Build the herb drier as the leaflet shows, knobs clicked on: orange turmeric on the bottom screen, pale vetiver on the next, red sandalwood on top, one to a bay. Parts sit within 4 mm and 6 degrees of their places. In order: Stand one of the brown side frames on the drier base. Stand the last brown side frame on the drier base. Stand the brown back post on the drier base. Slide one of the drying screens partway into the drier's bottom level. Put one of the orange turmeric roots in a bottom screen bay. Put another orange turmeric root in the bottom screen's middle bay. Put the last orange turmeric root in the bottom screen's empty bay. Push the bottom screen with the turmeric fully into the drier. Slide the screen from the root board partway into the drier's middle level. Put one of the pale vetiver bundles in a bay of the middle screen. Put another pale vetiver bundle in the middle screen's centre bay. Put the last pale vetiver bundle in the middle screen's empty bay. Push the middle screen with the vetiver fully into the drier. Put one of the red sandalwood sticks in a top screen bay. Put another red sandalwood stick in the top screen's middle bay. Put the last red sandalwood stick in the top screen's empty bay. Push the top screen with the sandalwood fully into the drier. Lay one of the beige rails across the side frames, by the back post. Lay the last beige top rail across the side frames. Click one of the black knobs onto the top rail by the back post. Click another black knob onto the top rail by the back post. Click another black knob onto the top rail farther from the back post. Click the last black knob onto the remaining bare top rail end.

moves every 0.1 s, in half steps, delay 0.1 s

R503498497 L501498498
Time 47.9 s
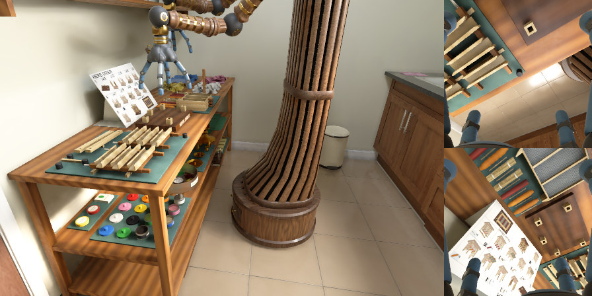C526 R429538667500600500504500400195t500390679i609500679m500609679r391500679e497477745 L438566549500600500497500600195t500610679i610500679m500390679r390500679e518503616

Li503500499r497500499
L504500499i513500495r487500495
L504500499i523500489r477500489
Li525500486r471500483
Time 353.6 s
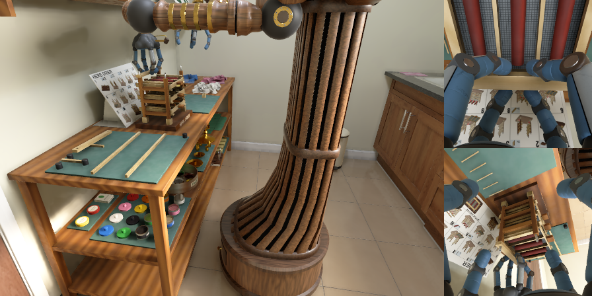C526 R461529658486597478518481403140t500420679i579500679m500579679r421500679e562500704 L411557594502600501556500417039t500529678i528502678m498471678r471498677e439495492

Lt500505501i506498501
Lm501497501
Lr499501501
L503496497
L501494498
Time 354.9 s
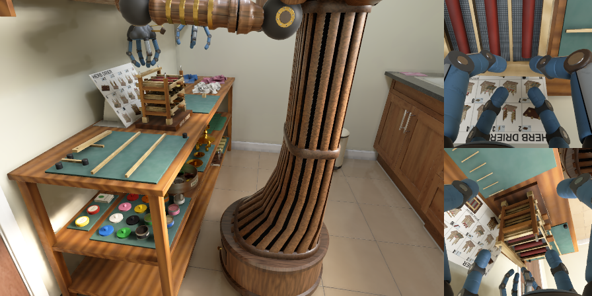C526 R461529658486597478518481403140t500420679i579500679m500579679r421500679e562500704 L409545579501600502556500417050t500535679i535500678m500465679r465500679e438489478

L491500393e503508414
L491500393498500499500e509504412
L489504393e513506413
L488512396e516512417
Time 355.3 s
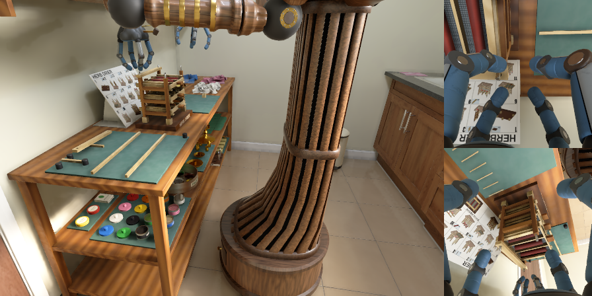C526 R461529657486597478518481403140t500420679i579500679m500579679r421500679e562500704 L407545555501600502556501417050t500535679i535500678m500465679r465500679e439490456

L481530401498500499500
L475548411496498501500
L470566428496498501500
L467578443496498501500e508538477
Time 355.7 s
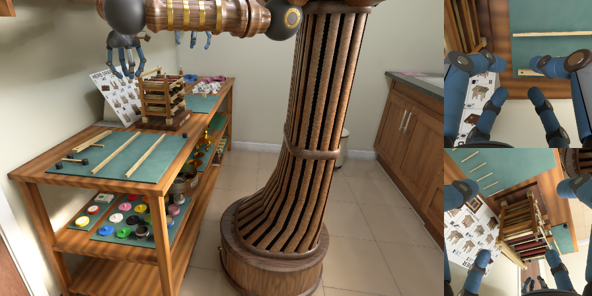C526 R461529657486597479518481403140t500420679i579500679m500579679r421500679e562500704 L402552534501600500556500417050t500535679i535500678m500465679r465500679e442495438

Re494502500 L466586453494498502500e505534488
L465588458e504536493
L465590458497498503500e505546495
L464586458495498504500e505538496
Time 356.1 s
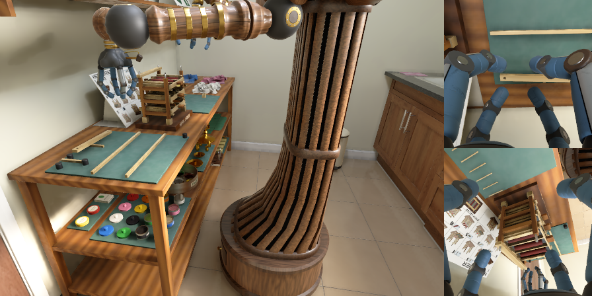C526 R461529658486597478518481403140t500420679i579500679m500579679r421500679e562501704 L394571523501600497557497418050t500535679i535500678m500465679r465500679e444503433

L468582461
L472572466497500503500
L478554475
L489536482499498502500
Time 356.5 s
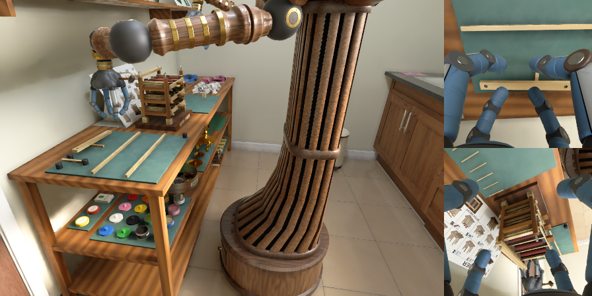C526 R461529657486597479518481403140t500420679i579500679m500579679r421500679e562500704 L386589515500600494557495418050t500535679i535500678m500465679r465500679e446512432

L495514491
hold
hold
L487506499
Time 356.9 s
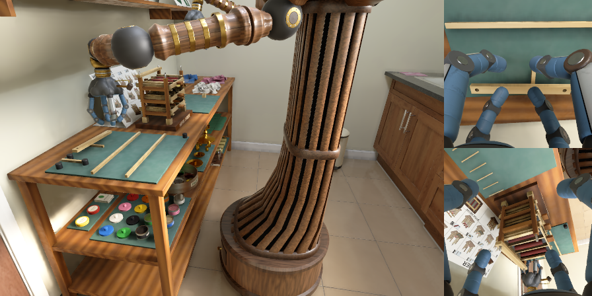C526 R461529658486597479518481403140t500420679i579500679m500579679r421500679e562500704 L385594513499600494558495419050t500535679i535500678m500465679r465500679e446514432

L471516500e491504527
L449528504e486506545
L431538507e482514563
L423548507e483524575
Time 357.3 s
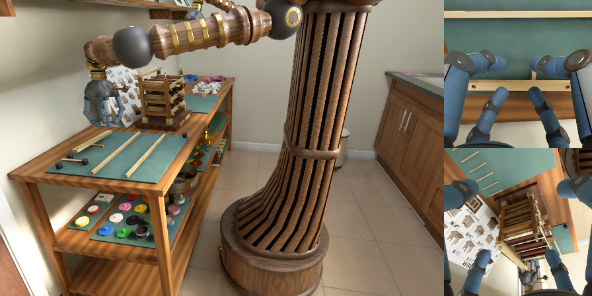C526 R461529657486597479518481403140t500420679i579500679m500579679r421500679e562500704 L378597513500600494558495419050t500535679i535500678m500465679r465500679e444515437

L423552507e487524580
L451556503e493526564
L482554501
L497542497
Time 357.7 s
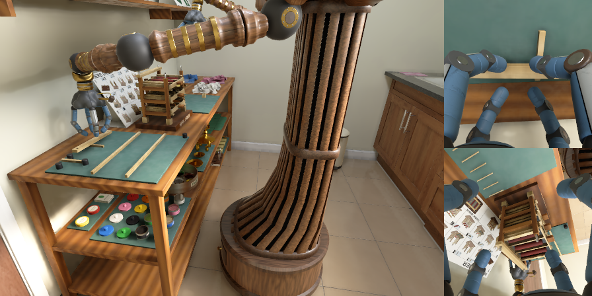C526 R460529658486597479518481403140t500420679i579500679m500579679r421500679e562500704 L363609515501600494558494419050t500535679i535500678m500465679r465500679e441520453

L501528496
L501512498
hold
hold
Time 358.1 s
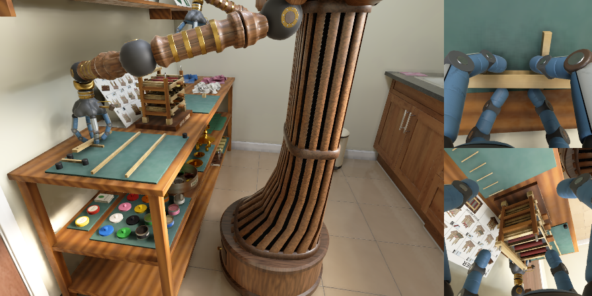C526 R461529657486597479518481403140t500420679i579500679m500579679r421500679e562500704 L362616515500600494558495419050t500535679i535500678m500465679r465500679e442524455

hold
Lt500497500i498500500m500502500r503500500
Lt500495500i496500500m500504500r505500500
Lt500495500r505500500
Lt500495500i496500500m500504500r505500500
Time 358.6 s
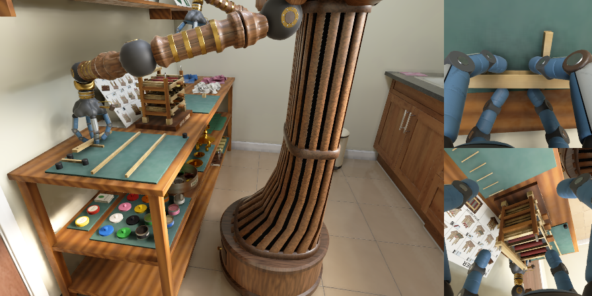C526 R461529658486597478518481403140t500420679i579500679m500579679r421500679e562500704 L362616515499600494558495419047t500533679i533500678m500467679r467500679e442524455

Lt500495500i496500500m500504500r505500500
Lt500495500i496500500m500504500r506500500
Lt500501499i496500500m500505500r500500499
Lt500497499i498500499m500503499r504501498
Lt500494497i493500496m501507496r509501495
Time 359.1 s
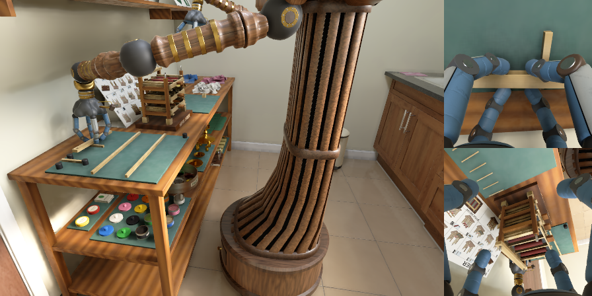C526 R461529658486597479518481403140t500420679i579500679m500579679r421500679e562500704 L362616515499600494558495419038t500529679i529500679m499471679r471499680e442524455

Lt500489496i489499494m501511494r514501494
Lt500490495i488499494m501512494r514502493
Lm501510495r513503494
Li491497496r513505494
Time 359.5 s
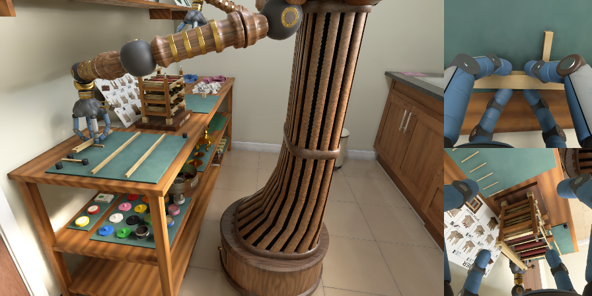C526 R461529658486597479518481403140t500420679i579500679m500579679r421500679e562500704 L362616515499600494558495419032t500525678i526502677m498474677r474497678e442524455

Lt500493497i492496497m503509496r512506495
L501496498
L501482498
L504464499i492495496r512507494
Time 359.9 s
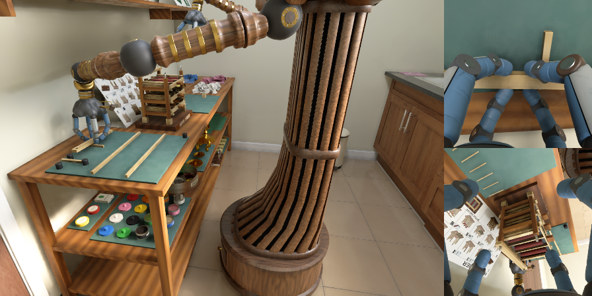C526 R461529658486597479518481403140t500420679i579500679m500579679r421500679e562500704 L362615515499600494558495419032t500526678i526502677m498474677r474497678e442523454

L512442499
L524426497e497462474
L549422499502502499500e502462454
L571426501t500492496i492494496m505509496r512508494e509470443
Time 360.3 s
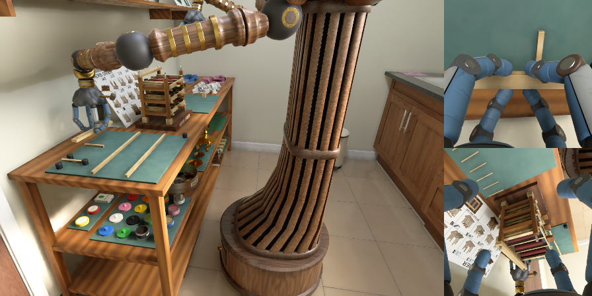C526 R461529658486597478518481403140t500420679i579500679m500579679r421500679e562500704 L365603515498600494558496419032t500526678i525502677m498474677r474498678e442518449

L584434504e512478447
L587436505503500497500e511476451
L587438505r512509494
L586436503503502497500
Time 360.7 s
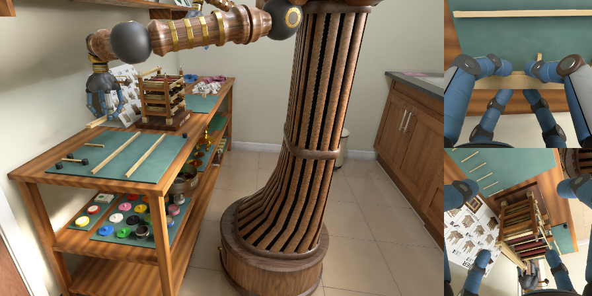C526 R461529658486597478518481403140t500420679i579500679m500579679r421500679e562501704 L383588516498600496558498418032t500526678i525501677m498474677r474498678e444512435

L588436505
L588438505503502495500i492493496m506509496e510474470
L588438505
L587436505503500495500
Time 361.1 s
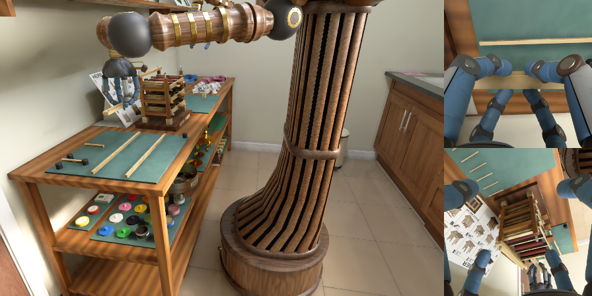C526 R461529658486597478518481403140t500420679i579500679m500579679r421500679e562500704 L402574518498600497556499417032t500526678i525501677m498474677r474498678e448506426

L587436505
L585436508503502497500e505476488
L581432517e499470498
L572428528t499492496i492492497m507509496e490464515
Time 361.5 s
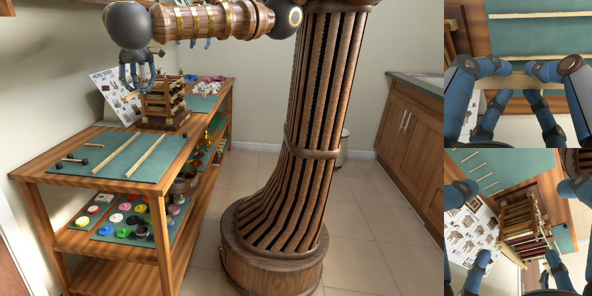C526 R461529657486597478518481403140t500420679i579500679m500579679r421500679e562500704 L421560520499600500556500417032t500526678i526501677m498474677r474498678e450501420

L553430548501500496500e479464543
L534436569e471462566
L524452587e466466586
L525472597e466482595
